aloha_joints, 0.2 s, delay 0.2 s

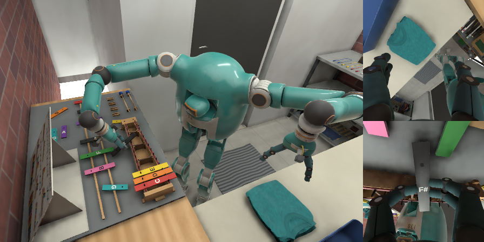R joints 70 69 -55 93 -69 97 -26, 408 -260 882, -44 26 -86, -44 -90 -5, 19, tips 0 -19 130, 12 17 131, -12 17 131. L joints 14 107 23 115 -66 101 -55, 340 402 1080, 0 0 -100, 0 -100 0, 126, tips 0 75 145, 12 -74 147, -12 -74 147. Torso joints 452. Base. Camera 929 256 1646, -70 -31 -65, -46 89 8
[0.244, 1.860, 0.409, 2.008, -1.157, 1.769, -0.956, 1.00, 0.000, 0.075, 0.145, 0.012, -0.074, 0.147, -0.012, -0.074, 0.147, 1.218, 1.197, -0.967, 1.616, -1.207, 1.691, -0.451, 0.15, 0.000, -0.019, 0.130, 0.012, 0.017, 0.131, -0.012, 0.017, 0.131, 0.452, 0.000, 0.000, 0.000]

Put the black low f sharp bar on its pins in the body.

[0.243, 1.858, 0.409, 2.008, -1.158, 1.770, -0.956, 1.00, 0.000, 0.075, 0.145, 0.012, -0.074, 0.147, -0.012, -0.074, 0.147, 1.310, 1.229, -0.939, 1.726, -1.273, 1.666, -0.271, 0.03, 0.000, -0.011, 0.126, 0.012, 0.011, 0.128, -0.012, 0.010, 0.128, 0.452, 0.000, 0.000, 0.000]
